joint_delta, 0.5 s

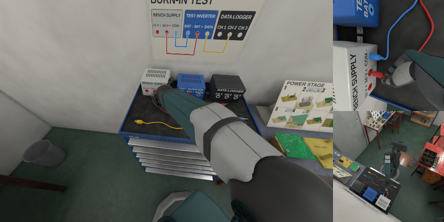R joints -79 23 91 27 156, 195 668 1002, -5 96 -28, 28 -25 -93, 0, tips 14 38 125, 16 57 127, 6 43 74. Torso joints 493. Base. Head 55 50. Camera -16 236 1441, 37 53 -76, 82 -57 0

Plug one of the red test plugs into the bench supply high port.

R510533448522486501t504529487i506467485m500500497 B500500500 E499500
